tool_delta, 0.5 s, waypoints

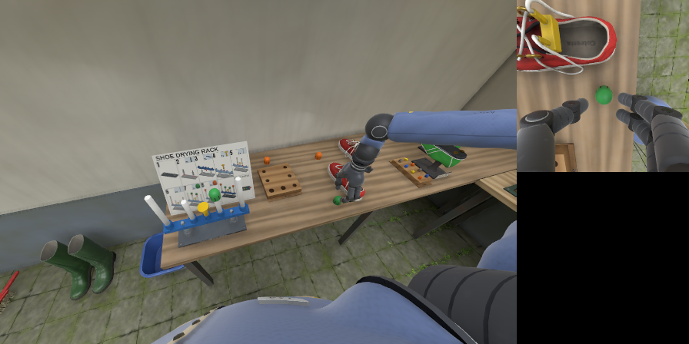R 400 682 488, 0 100 0, 17 0 -98, 48, tips 0 -36 177, 15 34 178, -15 34 178. Base. Head -10 47. Camera 765, 0 74 67, 100 1 0

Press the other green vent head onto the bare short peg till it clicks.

R500500544500500500490t500504500i500494500m500496500 B500500500
